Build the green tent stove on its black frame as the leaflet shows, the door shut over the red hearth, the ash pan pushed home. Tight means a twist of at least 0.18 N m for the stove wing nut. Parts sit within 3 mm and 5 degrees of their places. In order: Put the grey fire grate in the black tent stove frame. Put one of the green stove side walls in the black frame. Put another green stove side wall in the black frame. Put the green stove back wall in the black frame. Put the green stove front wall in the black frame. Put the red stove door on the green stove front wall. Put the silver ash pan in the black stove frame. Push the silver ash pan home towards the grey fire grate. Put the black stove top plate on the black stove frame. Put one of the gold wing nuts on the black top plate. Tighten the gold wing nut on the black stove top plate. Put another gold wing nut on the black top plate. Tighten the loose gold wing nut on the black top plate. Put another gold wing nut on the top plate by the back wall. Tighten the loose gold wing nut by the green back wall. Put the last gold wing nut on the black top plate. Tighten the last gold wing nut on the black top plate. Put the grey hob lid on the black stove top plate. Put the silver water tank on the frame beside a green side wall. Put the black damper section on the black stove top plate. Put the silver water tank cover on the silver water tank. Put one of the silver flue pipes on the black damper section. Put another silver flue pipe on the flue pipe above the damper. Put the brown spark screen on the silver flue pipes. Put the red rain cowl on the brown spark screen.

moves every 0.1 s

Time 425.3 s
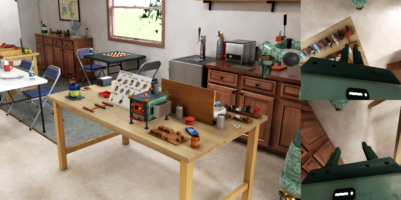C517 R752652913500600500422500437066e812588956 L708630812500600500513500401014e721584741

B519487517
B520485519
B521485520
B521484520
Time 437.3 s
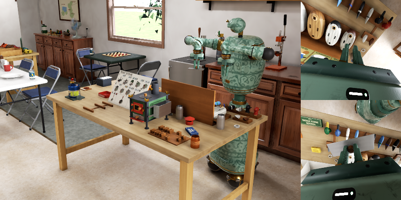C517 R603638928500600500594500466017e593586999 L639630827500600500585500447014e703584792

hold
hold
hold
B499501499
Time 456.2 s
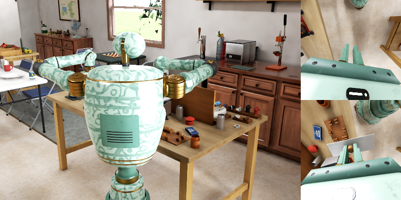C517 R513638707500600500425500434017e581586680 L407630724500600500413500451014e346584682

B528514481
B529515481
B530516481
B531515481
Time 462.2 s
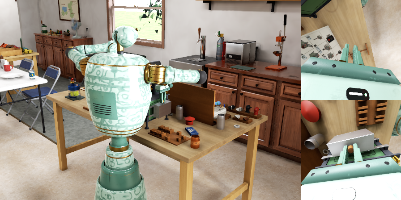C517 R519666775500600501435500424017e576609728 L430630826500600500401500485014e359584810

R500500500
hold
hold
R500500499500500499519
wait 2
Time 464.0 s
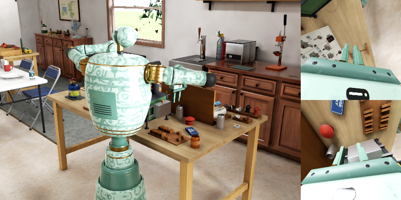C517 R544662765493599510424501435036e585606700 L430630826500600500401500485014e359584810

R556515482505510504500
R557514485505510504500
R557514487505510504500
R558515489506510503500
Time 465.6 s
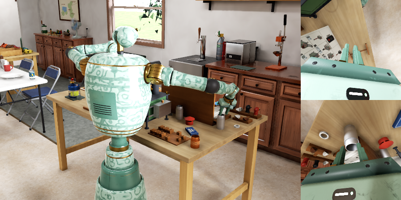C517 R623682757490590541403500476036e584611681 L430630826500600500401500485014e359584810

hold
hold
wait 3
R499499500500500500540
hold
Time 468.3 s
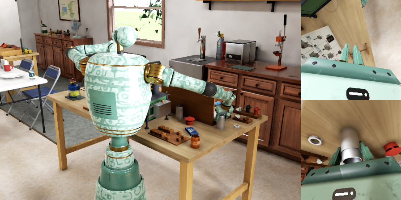C517 R621697764490591541403500476055e583618691 L430630826500600500401500485014e359584810

R500498500
R500491500
R499483499
R493477496
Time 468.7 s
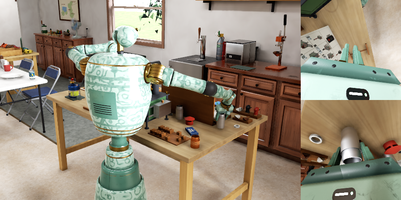C517 R621694764490591540403500476055e583617689 L431630826500600500401500485014e359584810

R485474494
R470476489
R456480487
R447479491500501501500
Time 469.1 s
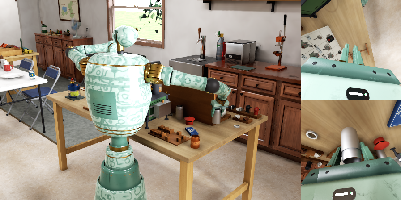C517 R609684760491591541403501476055e584608677 L430630826500600500401500485014e359584810

R443475499500501501500
R445472512500501501500
R449471524500501501500
R455469535
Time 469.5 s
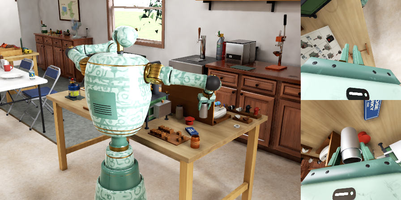C517 R587673764491591541402500478055e584604672 L430630825500600500401500485014e359584810

R460469541500501500500
R463469544e505505540
R464470545e503503546
R464470545501501501500e501499547
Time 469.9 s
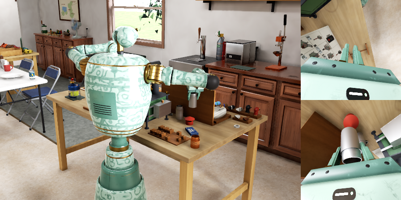C517 R571660782492591541402500479055e586606688 L430630826500600500401500485014e359584810

R464470545e497499551
R464469545501501500500e494496553
R464469545500501500500
R464469545500501500500
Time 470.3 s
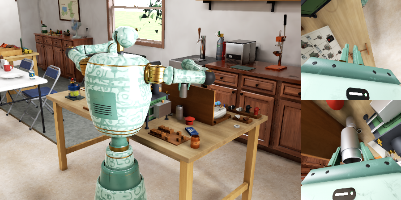C517 R556648801492591541402500481055e584604710 L430630826500600500401500485014e359584810

R465469544501501500500
R468471540501501500500
R472475535501501500500
R478481526
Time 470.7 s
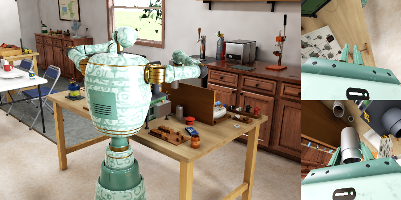C517 R542636819492591541402500482055e576599730 L430630826500600500401500485014e359584810

R486487517
R494493508
hold
hold
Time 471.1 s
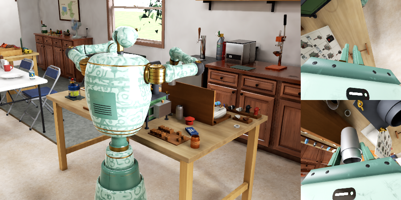C517 R538633824492591542402500482055e572597735 L430630826500600500401500485014e359584810

hold
hold
B497504495
B493511485
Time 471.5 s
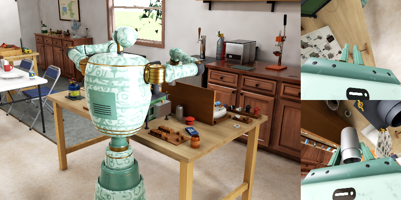C517 R539633823492591542401500483055e572597735 L431630826500600500401500486014e359584810

B487519474
R497498499 B482526466
B478531459
B476535454
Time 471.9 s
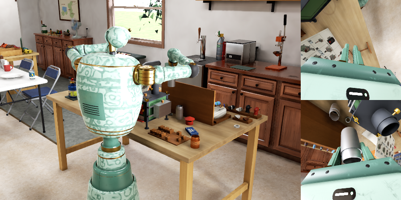C517 R536633811497591542400500494055e562597721 L429630825500600500400500497014e357584817

B475538450
B475538449
B476536451
B477534455
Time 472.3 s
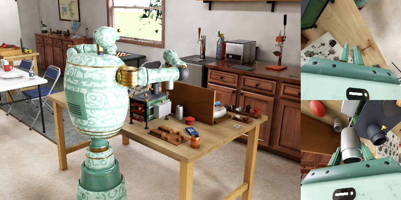C517 R532633795503590542400500508055e544597703 L428630825500600500401500511014e356584827

B480530461
B484523470
B489515480
B494507490
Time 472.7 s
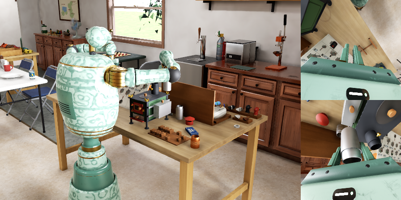C517 R528633786507591542401500516055e531597692 L427630825500600500402500519014e355584834

hold
hold
hold
hold
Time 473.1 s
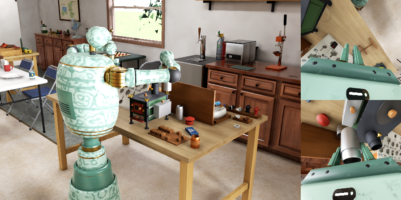C517 R528633786507591542401500516055e530597691 L427630825500600500402500519014e355584834

hold
hold
hold
R497494504
R492488510
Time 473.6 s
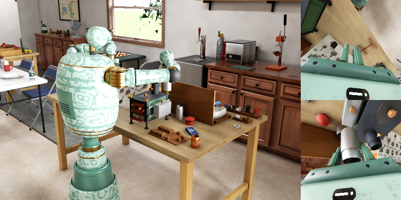C517 R528632787507591542401500516055e530596692 L427630824500600500402500519014e355584834

R486479518
R481474525
R475473535500501500500
R471478542
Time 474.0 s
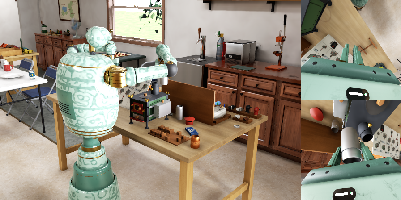C517 R520623797507591541401499517055e526590704 L427630824500600500402500519014e355584834

R470489542501501499500
R473499538
R480504527
R487504517
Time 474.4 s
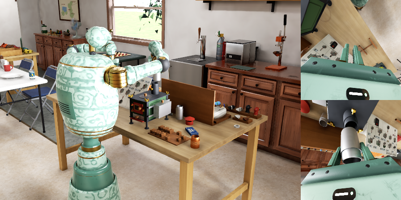C517 R509621813508591542402500518055e516587720 L427630825500600500402500519014e355584834

R494502508
R498500502500500500500
hold
hold
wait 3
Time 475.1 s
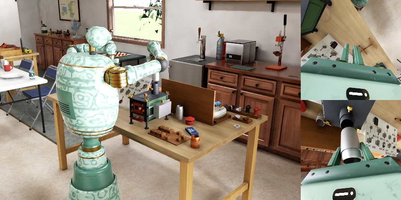C517 R508622815508591542402500518055e514588722 L427630825500600500402500519014e355584834

R499502495
R498505490
R497506488
R497506489
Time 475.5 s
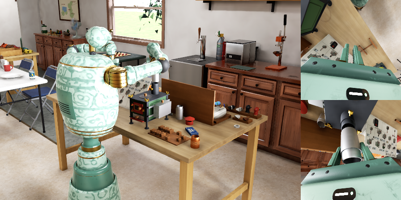C517 R507623812508590542402500518055e516589719 L427630824500600500402500519014e355584834

R498507493
R499508497
R500510499
R500511500
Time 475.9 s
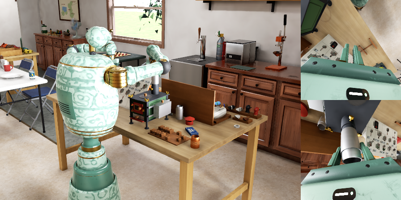C517 R507627810508591542402500518055e518591717 L427630825500600500402500519014e355584834

R499512500
R499511500
R500507499
hold
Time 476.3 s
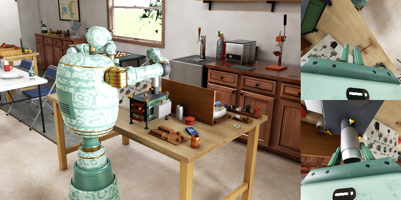C517 R507631811508590542402500518055e518593717 L427630825500600500402500519014e355584834

hold
hold
R500502500500500500511 L500500500500500500540
L500500500500500500540
